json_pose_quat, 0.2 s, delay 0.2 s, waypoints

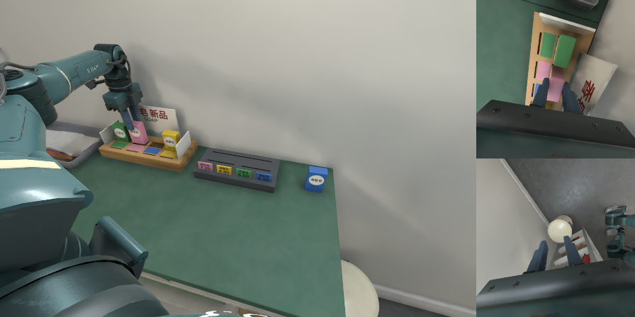R 445 -263 184, 20 -8 -98, -98 3 -20, 32. L 402 696 112, 0 2 -100, 94 35 1, 26. Base. Head 36 40. Camera 98 50 487, 62 45 -64, 59 -81 0
{"right": {"position": [0.445, -0.263, 0.184], "rotation": [0.042, -0.691, 0.715, -0.098], "gripper": 0.032}, "left": {"position": [0.402, 0.696, 0.112], "rotation": [0.005, -0.568, -0.823, -0.010], "gripper": 0.026}, "base": [0.000, 0.000, 0.000], "head": [0.626, 0.700]}

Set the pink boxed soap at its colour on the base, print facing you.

{"right": {"position": [0.446, -0.262, 0.185]}, "left": {"position": [0.402, 0.696, 0.110], "rotation": [0.002, -0.568, -0.823, -0.005], "gripper": 0.022}, "head": [0.624, 0.700]}
